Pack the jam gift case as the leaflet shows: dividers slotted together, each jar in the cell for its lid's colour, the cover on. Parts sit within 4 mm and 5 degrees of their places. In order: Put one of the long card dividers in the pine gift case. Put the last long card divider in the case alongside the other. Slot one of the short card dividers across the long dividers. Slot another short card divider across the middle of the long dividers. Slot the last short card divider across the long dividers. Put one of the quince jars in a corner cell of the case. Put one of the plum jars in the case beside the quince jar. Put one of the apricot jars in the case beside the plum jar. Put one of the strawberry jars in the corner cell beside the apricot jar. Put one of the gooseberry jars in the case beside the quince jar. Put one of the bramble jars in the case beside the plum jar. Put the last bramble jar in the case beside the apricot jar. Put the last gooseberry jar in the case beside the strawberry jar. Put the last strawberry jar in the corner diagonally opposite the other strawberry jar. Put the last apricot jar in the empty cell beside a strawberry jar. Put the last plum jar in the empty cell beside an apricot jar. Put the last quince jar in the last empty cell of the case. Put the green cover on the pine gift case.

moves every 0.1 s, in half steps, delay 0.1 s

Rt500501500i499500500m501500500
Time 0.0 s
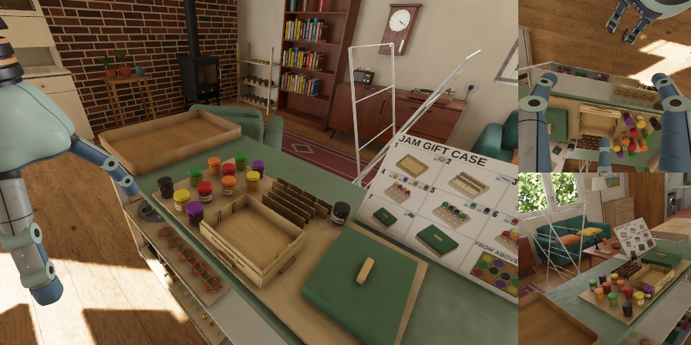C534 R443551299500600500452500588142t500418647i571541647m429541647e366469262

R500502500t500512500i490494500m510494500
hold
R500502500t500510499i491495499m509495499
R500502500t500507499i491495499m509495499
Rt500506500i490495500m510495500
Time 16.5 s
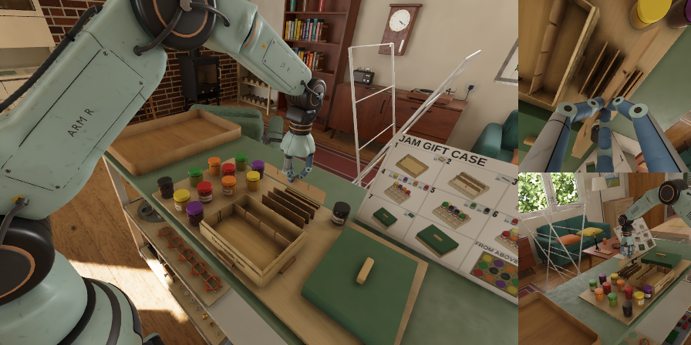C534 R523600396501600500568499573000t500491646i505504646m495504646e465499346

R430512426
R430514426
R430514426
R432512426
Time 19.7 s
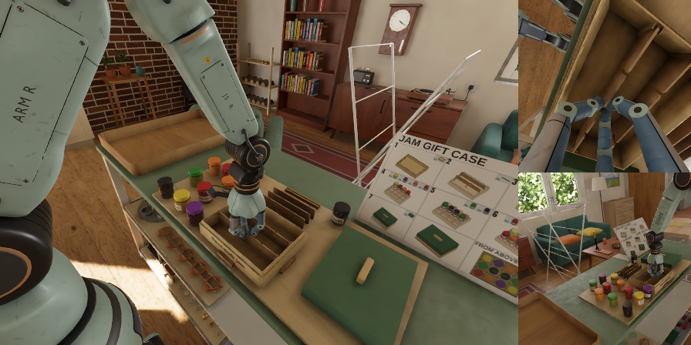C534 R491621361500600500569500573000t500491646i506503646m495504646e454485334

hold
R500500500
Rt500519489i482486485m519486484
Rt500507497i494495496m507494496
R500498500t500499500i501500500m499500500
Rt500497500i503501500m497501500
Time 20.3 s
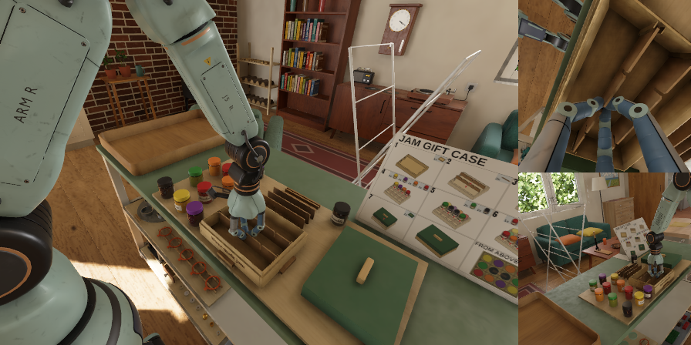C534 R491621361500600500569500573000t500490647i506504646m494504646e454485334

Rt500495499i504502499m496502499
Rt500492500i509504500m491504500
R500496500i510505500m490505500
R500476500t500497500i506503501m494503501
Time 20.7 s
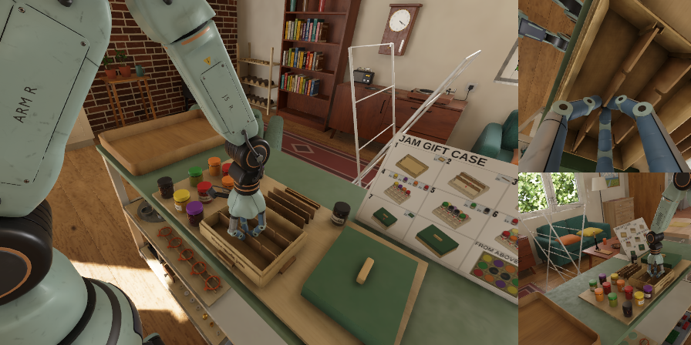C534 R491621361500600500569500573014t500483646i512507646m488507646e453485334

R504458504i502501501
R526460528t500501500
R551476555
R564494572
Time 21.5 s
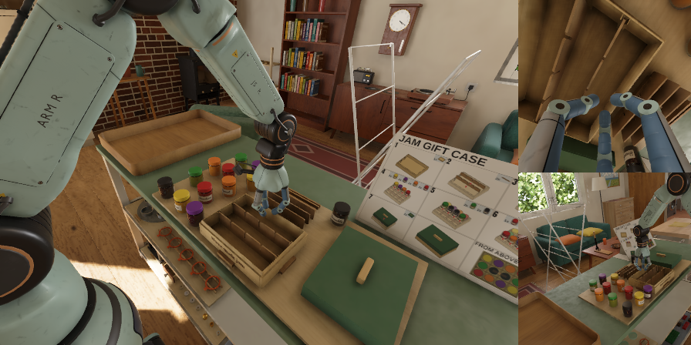C534 R508614379499600500569501573020t500482646i516509647m484510647e459491340

R551510557
R530506534
hold
hold
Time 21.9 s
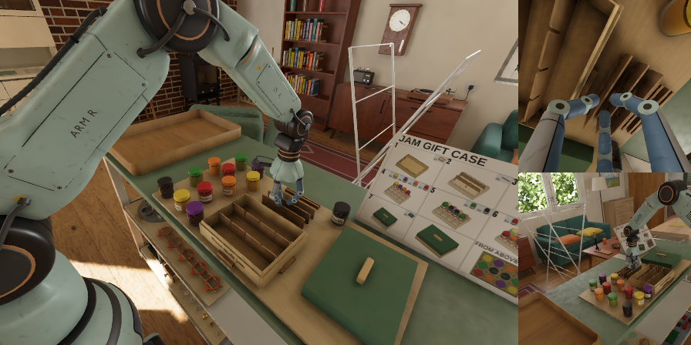C534 R518616391500600500569501573020t500482646i516509647m484510647e466500347

hold
R500516498
R500530496
R500532496
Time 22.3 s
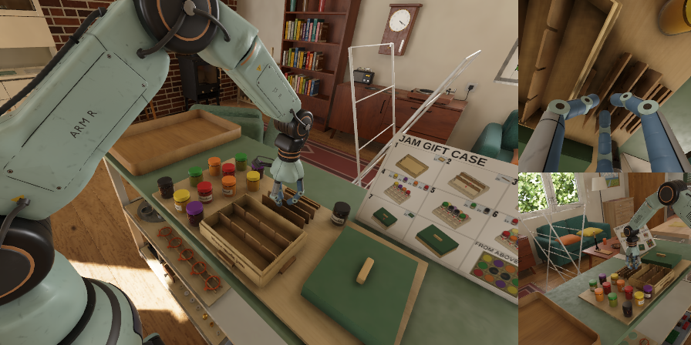C534 R518618391500600500569500573020t500482646i516509647m484510647e467501347

R500524498
R500512500
hold
R500500500500498500500
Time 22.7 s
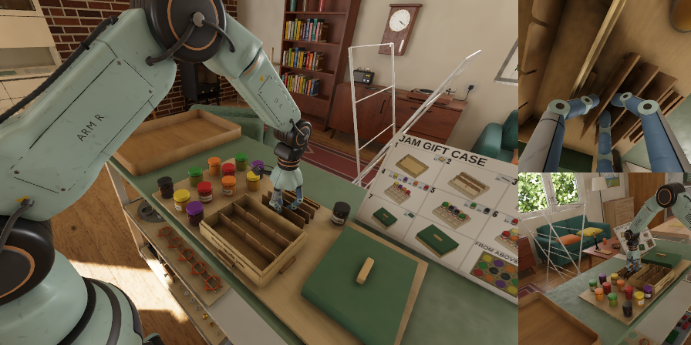C534 R518622391500600500569500573020t500482646i516509647m484510647e468503348

hold
hold
R500502500t500505500i495497500m504497500
hold
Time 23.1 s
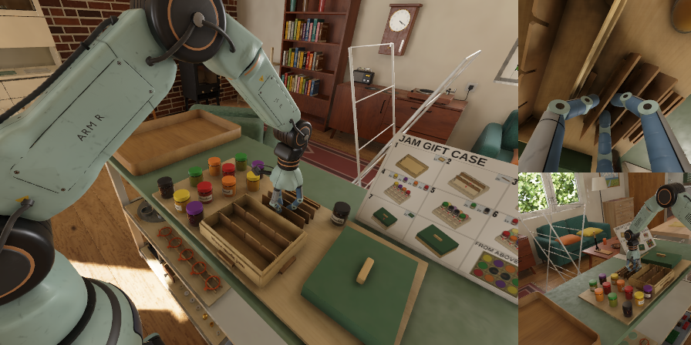C534 R518622391500600500568500573019t500483647i515509647m485509647e468503348

Rt500505500i495497500m504497500
Rt500505500i495497500m505497500
Rt500505500i495497500
Rt500503500i495497500m505497500
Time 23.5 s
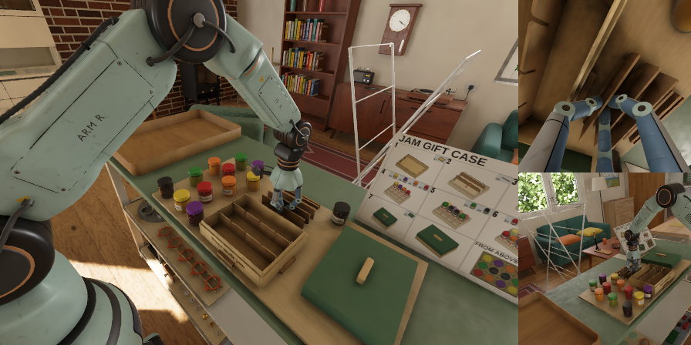C534 R518622391500600500568500573007t500489647i510506648m490506647e468503348

Rt500499499i494496499m501500499
R500498500t500506497i492495495m507496496
R500478500t500516491i483489487m517490488
R500454500t500524486i474484477m526485479
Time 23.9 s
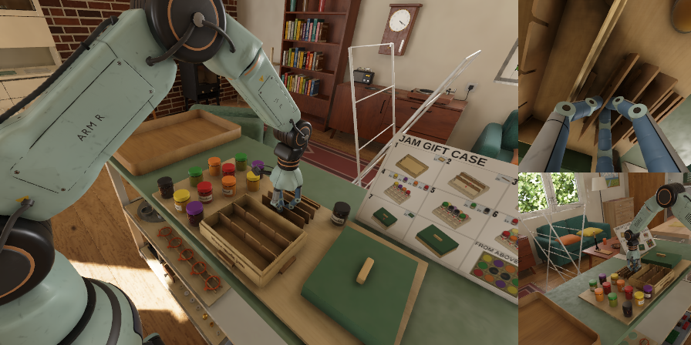C534 R518620391500600500568500573001t500490646i506504647m493505646e467502348

R500438500500494500500t500524484i473483475m527484477
R500432500500486500500t500523485
R498442500500476500500i474483476m525484478
R494460498500468500500
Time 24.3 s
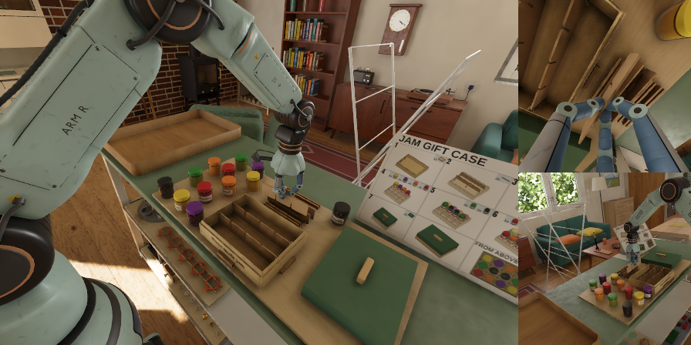C534 R518608391500600500562499578000t500492646i505504646m494505645e464497345

R484476495500466500500
R477484491500464500500
R473490488500464500500
R471494486498464502500
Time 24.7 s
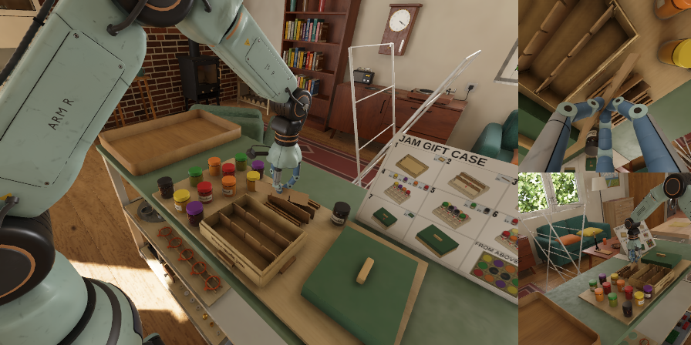C534 R514603389501600501537499593000t500492646i505504646m494505645e459491341

R469498486498464502500
R469502488500464500500
R469502488500464500500
R469502486500464500500
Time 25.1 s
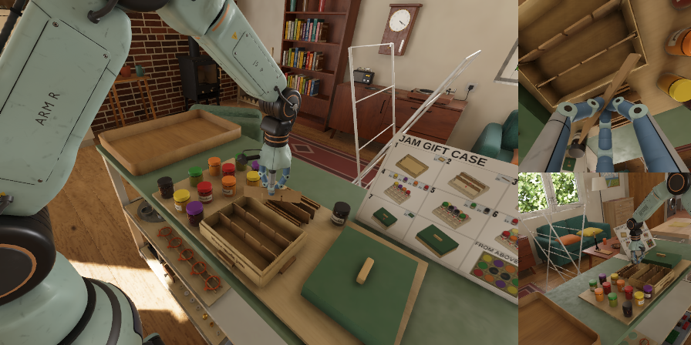C534 R507603386500600500510500600000t500492646i505504646m494505645e455488339

R469504486500464502500
R471504488500464502500
R471504488500464500500
R471502486500466500500
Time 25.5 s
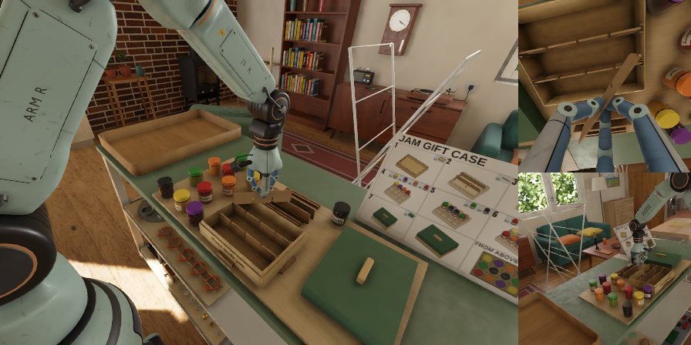C534 R500604383500600500482500598000t500492646i505504646m494505645e451485337

R469502486500464500500
R469502488500464500500
R471504488500464500500
R471504486500464502500
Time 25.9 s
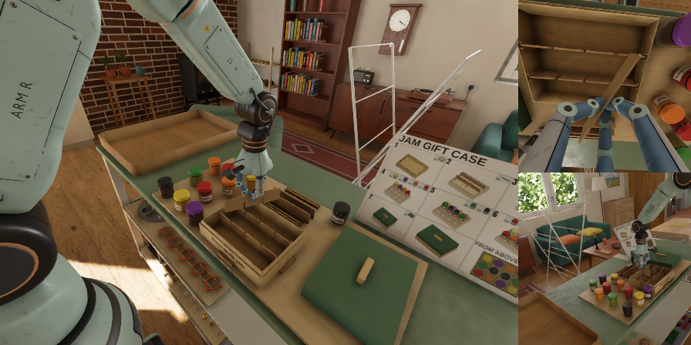C534 R493605380500600500456500590000t500492646i505504646m494505645e448483335

R469502486500464502500
R469504486500464500500
R469504488500464500500
R471502488500466500500
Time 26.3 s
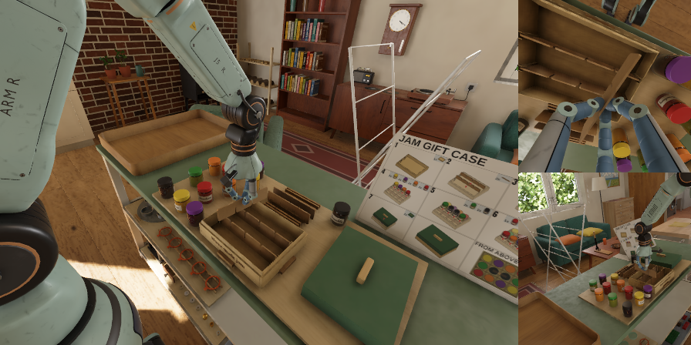C534 R487605377500600501433500574000t500492646i505504646m494505645e444480333

R482502493498480500500
hold
R500500500500500502500
hold
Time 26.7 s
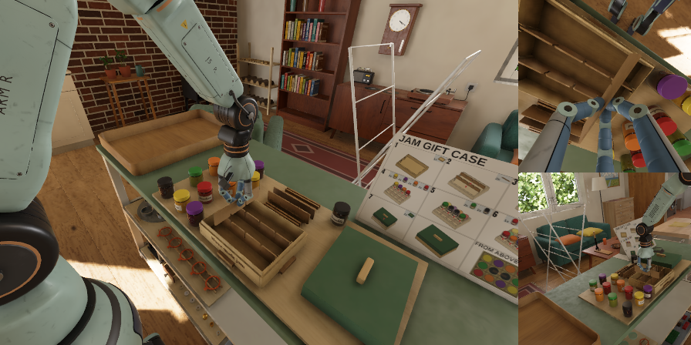C534 R484606376500600500427500568000t500492646i505504646m494505645e443480333

hold
R500510498502500494500
R498520496505500490500
R498518498504500492500
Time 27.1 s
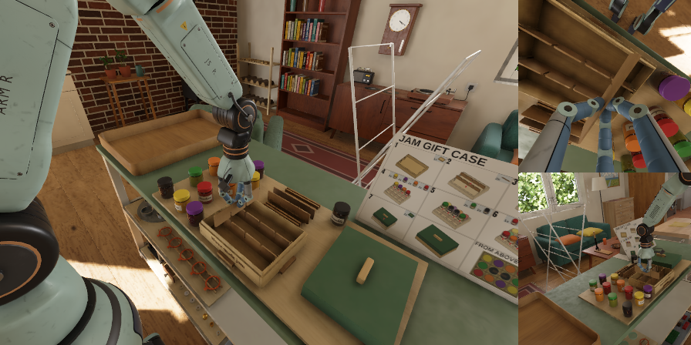C534 R484607376502600501427501568000t500492646i505504646m494505645e443480333

R498514500
R498512498
R498510498498500502500
R500512500494500506500
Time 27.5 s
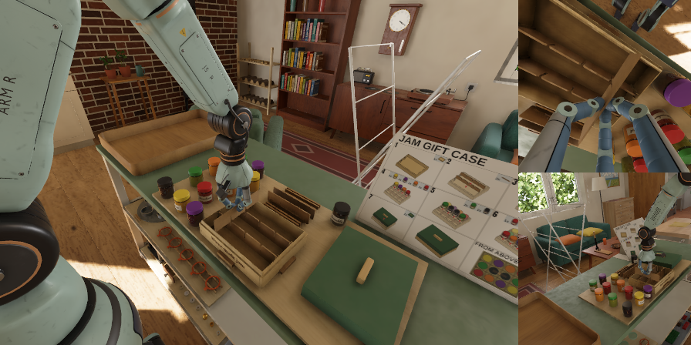C534 R484610375504600502427502568000t500492646i505504646m494505645e444481334

R504516504492500508500
R504512504494500506500
hold
hold
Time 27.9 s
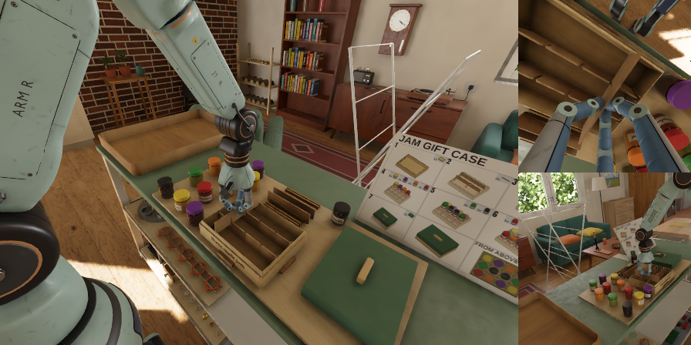C534 R484613376500600497427502568000t500492646i505504646m494505645e447483337

R500504500
R500510500
R500522500
R500534500
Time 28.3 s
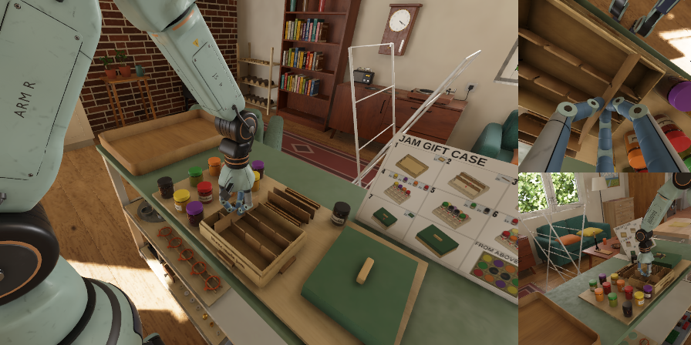C534 R484615376500600498427502568000t500492646i505504646m494505645e448484338

R500534500
R500526500
R500514500
hold
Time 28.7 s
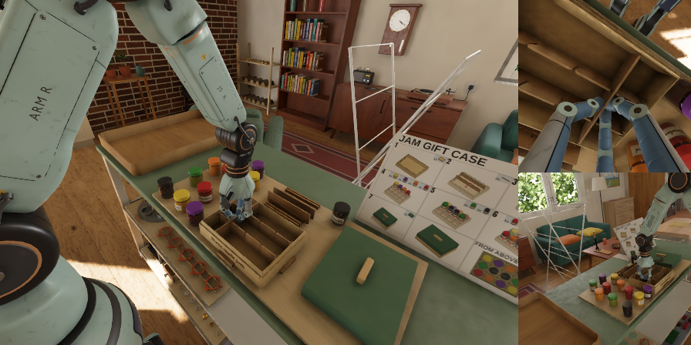C534 R484621376500600498427502568000t500492646i505504646m495505645e451487341

hold
Rt500512494i486491490m514491491
R500500500t500499500i499500500m501500500
Rt500498500i502501500m498501500
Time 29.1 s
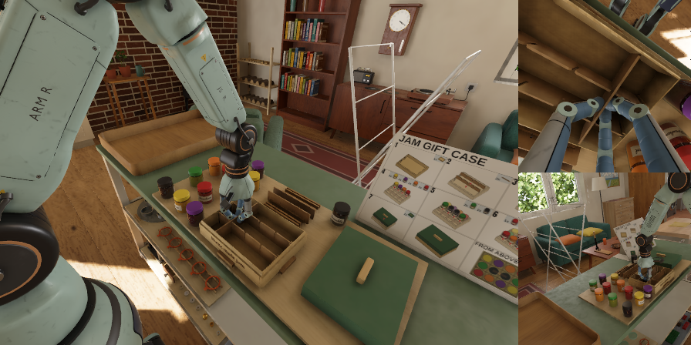C534 R484621376500600498427502568000t500490646i505505646m494505645e451487341

Rt500496500i503502500m497502500
Rt500493500i509504500m492504500
R500498500500502500500t500492500i511505500m490504501
R500480500t500496500i513505501m487505502
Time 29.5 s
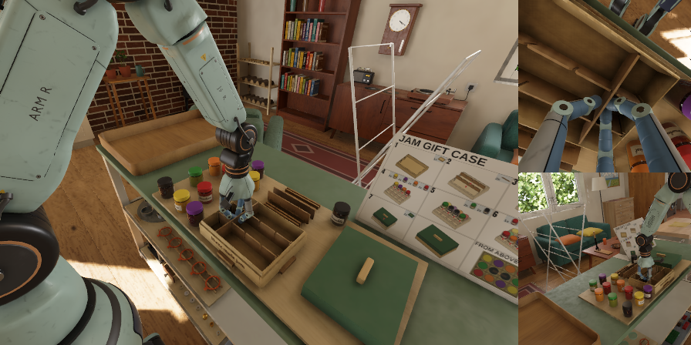C534 R484620376500600498427502568007t500485646i507506645m493506644e451487341

R502462502500506500500i513505502m487504503
R512462507500520500500i505502501m495501502
R523476511500532500500i499499500m501499500
R531490516500536500500i497498500m503499500
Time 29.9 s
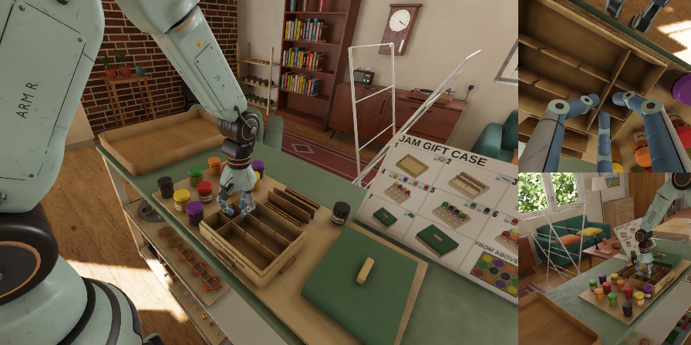C534 R486614377500600498434501576025t500482646i519511646m481510647e448484338

R533496518500536500500i497498500m503499500
R533500516500536500500
R533502516500536498500
R533502518500538498500
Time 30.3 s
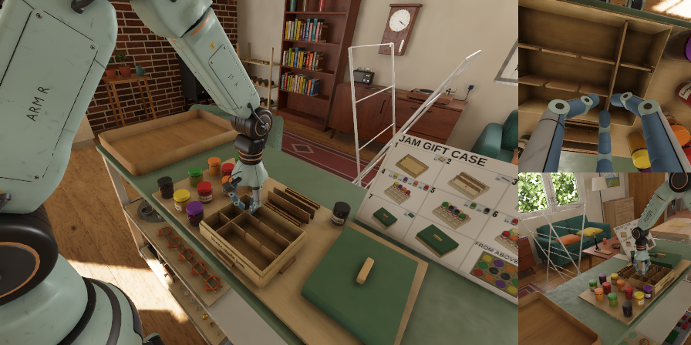C534 R493613380499600498458501591020t500482646i516509646m484509647e451486339

R531504518500538500500
R533504518500536500500
R533504516500536498500
R533502516502536498500
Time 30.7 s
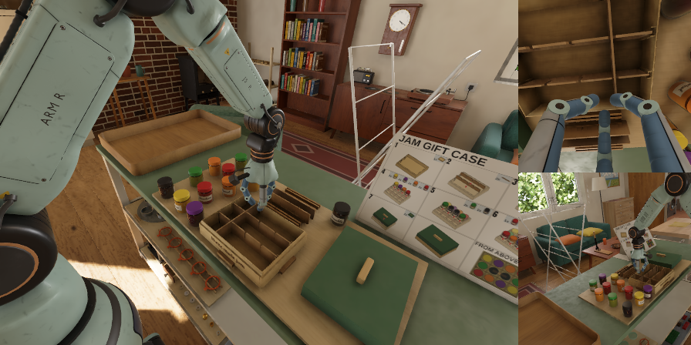C534 R501614385499600498488502599020t500482646i516509646m484509647e456491343

R531502516502536498500
R531502518500538498500
R533504518500536498500
R533504518500536500500
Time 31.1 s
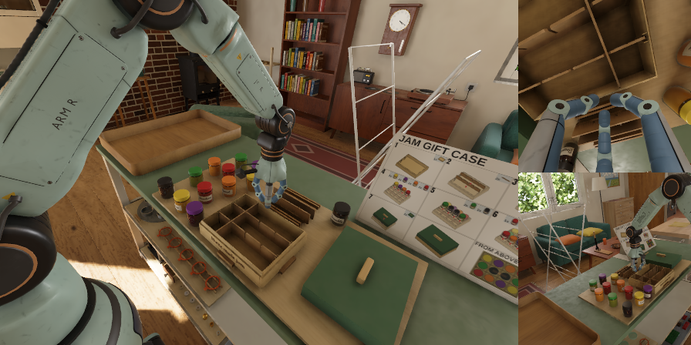C534 R507614388500600499513501599020t500482646i516509646m484509647e459493344

R533504516502538500500
R533504516502538498500
R531504516500536498500
R533502518500536498500
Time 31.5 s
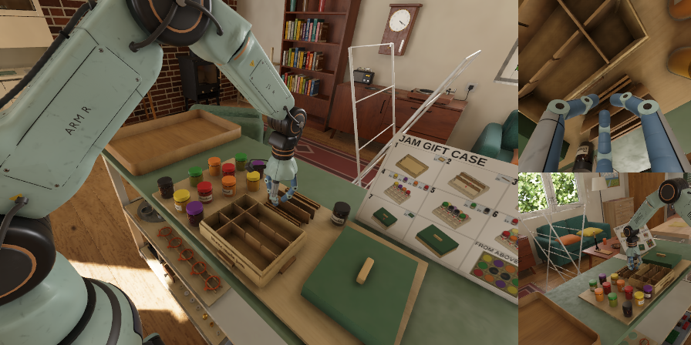C534 R515615392500600499541501591020t500482646i516509646m484509647e463498347

R533504518500536500500
R533504516500536500500
R529504516500534498500
R518502509502522498500
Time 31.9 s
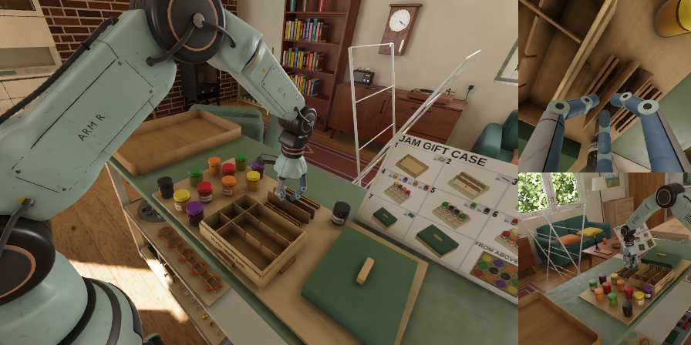C534 R522616396499600499564501577020t500482646i516509646m484509647e468503349

R506500502
hold
R500500500
R500502500
R500516500
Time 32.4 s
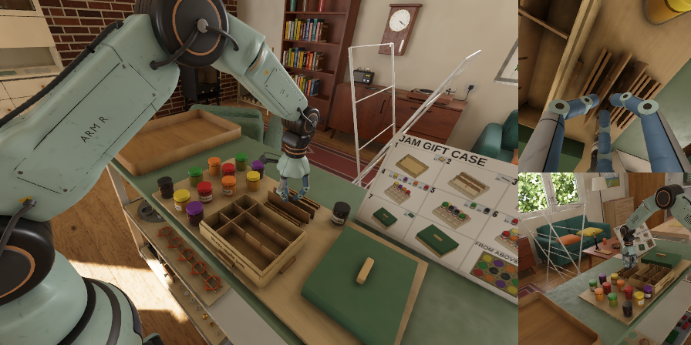C534 R523616396500600500569500573020t500482646i516509646m484509647e469504349

R500530498
R502530498
R500524500
R500512500
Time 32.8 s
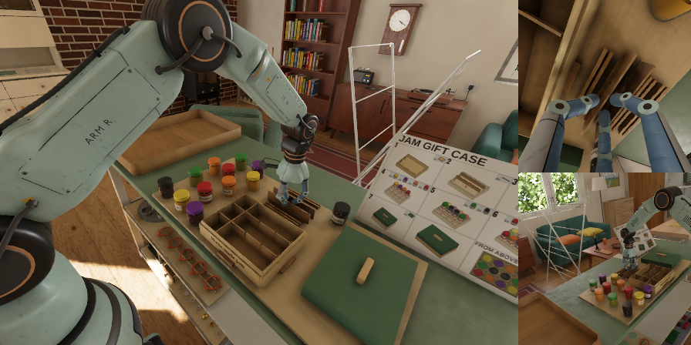C534 R523621396500600500569500573020t500482646i516509646m484509647e470507350

hold
hold
hold
R500502500t500505500i496498500m505497500
hold
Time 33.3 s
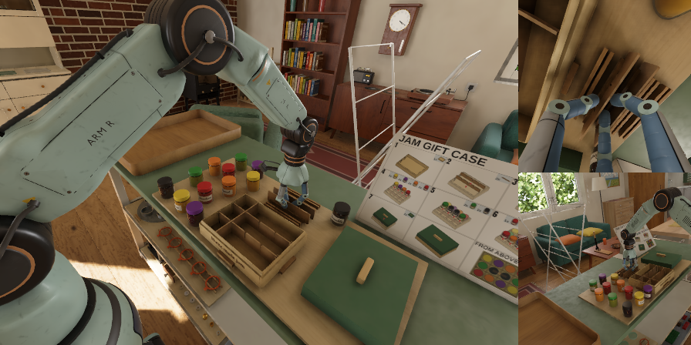C534 R523622396500600500569500573018t500483646i515509647m485508647e471507351

Rt500505500i496498500m505497500
Rt500505500i496498500m505497500
Rt500505500i496498500m505497500
Rt500505500i496498500m505497499
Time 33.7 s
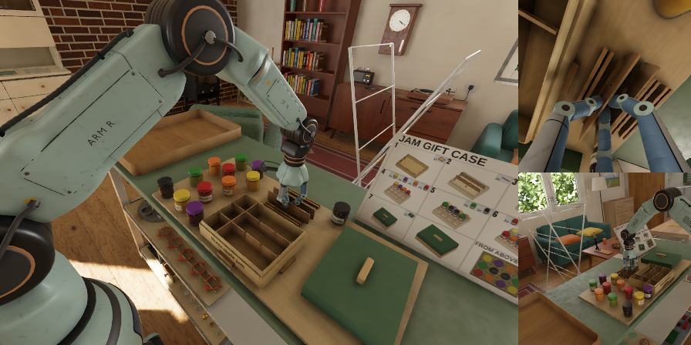C534 R523622396500600500569500573007t500489647i510506647m491506648e471507351

Rt500499500i495497500m501500499
R500496500i495497500
R500476500i494496499
R500450500500498500500t500512495i489493493m513492493
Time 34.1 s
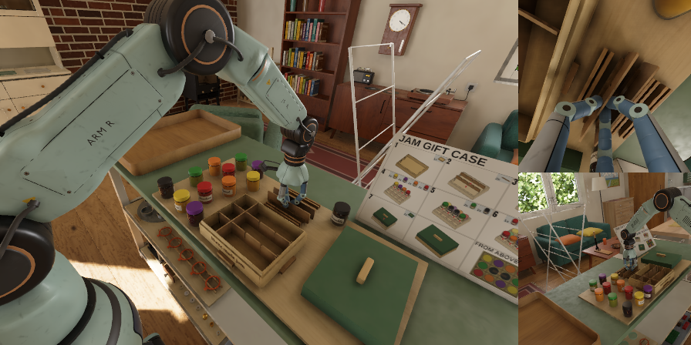C534 R523620396500600500569500573004t500487647i507504648m492506647e470506350

R500432500500490500500t500522488i480488483m523486484
R498430500500482500500t500527483i474484475m530482475
R494446494498472500500t500525484m528483476
R489462487498464500500i474484476
